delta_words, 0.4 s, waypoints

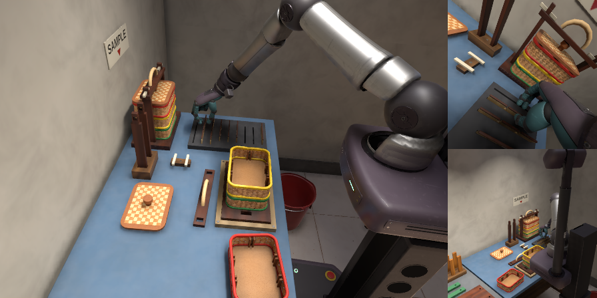R -34 646 956, 1 100 -1, -100 1 5, 17, tips 15 31 124, 23 63 125, 6 63 125, -10 40 66, -21 39 59. Base. Camera 717, 4 63 77, 100 -6 0

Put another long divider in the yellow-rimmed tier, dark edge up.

R left 2 down 29 away 4 tipaway 0 close 1t500500500i500499499r500500500l500500500
